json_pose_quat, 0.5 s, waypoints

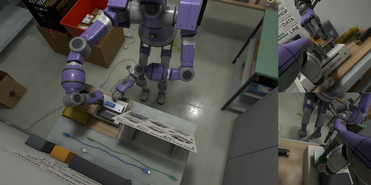R 527 -240 114, 0 0 -100, -77 64 0, 12, tips 15 28 124, 16 64 126, 7 45 63, -11 43 56. L 446 -152 52, 45 -27 -85, -73 44 -52, 58, tips 15 -11 124, 24 -83 126, 6 -85 125, -10 -40 66. Base. Camera 887 151 1086, -43 -15 -89, -22 97 -6
{"right": {"position": [0.527, -0.240, 0.114], "rotation": [0.002, -0.426, 0.905, 0.000], "gripper": 0.012, "thumb": [0.015, 0.028, 0.124], "index": [0.016, 0.064, 0.126], "middle": [0.007, 0.045, 0.063], "ring": [-0.011, 0.043, 0.056]}, "left": {"position": [0.446, -0.152, 0.052], "rotation": [0.134, -0.476, 0.837, -0.235], "gripper": 0.058, "thumb": [0.015, -0.011, 0.124], "index": [0.024, -0.083, 0.126], "middle": [0.006, -0.085, 0.125], "ring": [-0.010, -0.040, 0.066]}, "base": [0.000, 0.000, 0.000]}

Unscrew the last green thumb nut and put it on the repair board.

{"right": {"position": [0.527, -0.242, 0.133], "rotation": [0.001, -0.283, 0.959, -0.002], "gripper": 0.000, "thumb": [0.016, 0.039, 0.121], "index": [0.017, 0.053, 0.122]}, "left": {"position": [0.446, -0.151, 0.046], "rotation": [0.128, -0.479, 0.839, -0.225], "gripper": 0.038, "thumb": [0.015, -0.018, 0.124], "index": [0.023, -0.081, 0.126], "middle": [0.006, -0.080, 0.125], "ring": [-0.010, -0.040, 0.064]}}
